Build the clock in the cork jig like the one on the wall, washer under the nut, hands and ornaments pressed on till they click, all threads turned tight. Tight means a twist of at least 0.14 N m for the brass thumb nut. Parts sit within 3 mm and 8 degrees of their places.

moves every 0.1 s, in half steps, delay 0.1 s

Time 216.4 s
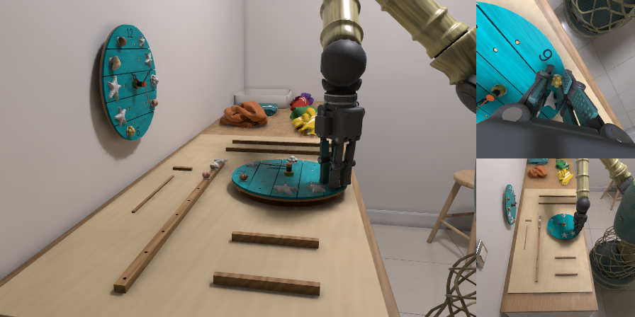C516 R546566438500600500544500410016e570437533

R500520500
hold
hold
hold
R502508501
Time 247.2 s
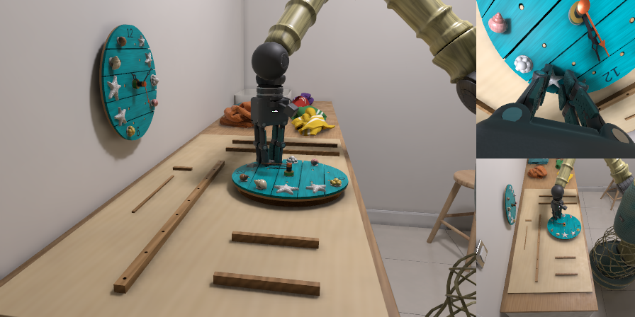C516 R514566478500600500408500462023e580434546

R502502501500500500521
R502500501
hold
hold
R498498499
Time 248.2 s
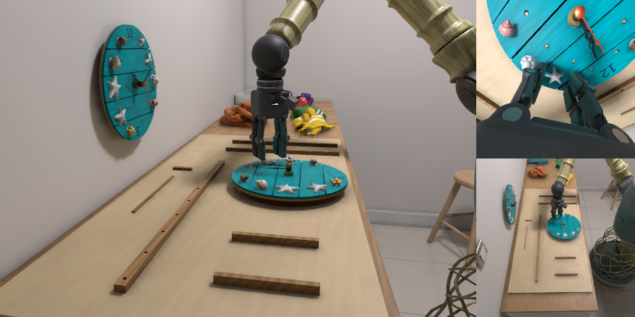C516 R514561478500600500408500462044e583433547

R501406498500500500540e545476518
R502406499500500500540e543478516
R500424500500500500532e534484511
R498452499e519490505
R500478500
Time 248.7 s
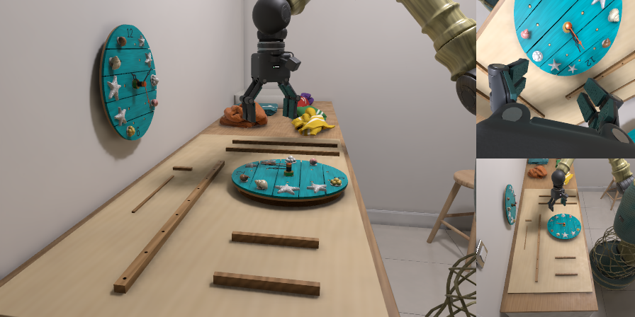C516 R514540478499600500408499462097e593428552

R500492500
hold
hold
hold
hold
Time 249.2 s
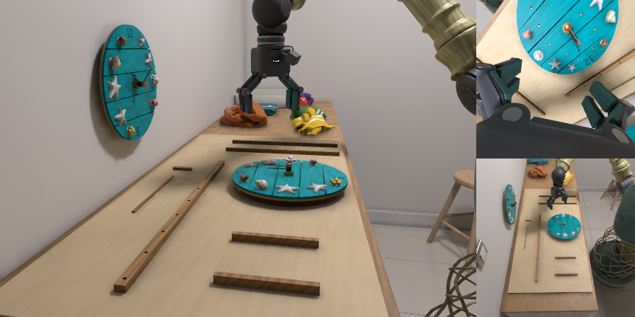C516 R514537478500600500408500462112e594427552

hold
R501500498
hold
hold
hold
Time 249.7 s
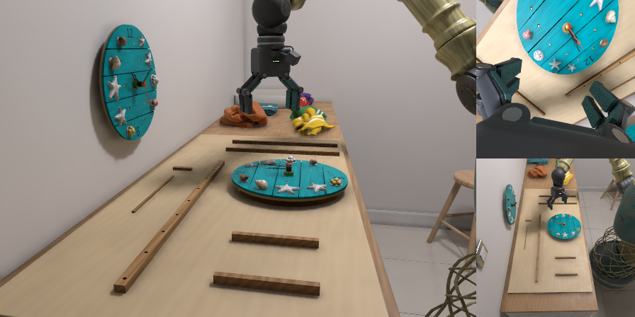C516 R514537478500600500408500462112e594427552

done
